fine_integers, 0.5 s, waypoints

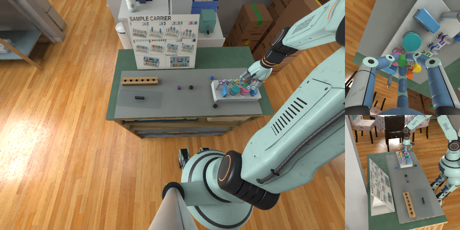R 399 -220 958, -1 0 -100, 99 10 -1, 18, tips 0 -17 146, 14 8 146, -15 9 146. Base. Camera 29 207 1493, 36 -2 -93, -4 -100 0
39893,-22010,95796,-21050,-23295,123,1760,0,-1675,14636,1416,800,14632,-1498,881,14632,0,0,0

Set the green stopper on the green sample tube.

46882,-20265,95606,-21037,-23306,111,283,0,-1016,14349,580,362,14176,-667,424,14221,0,25,0
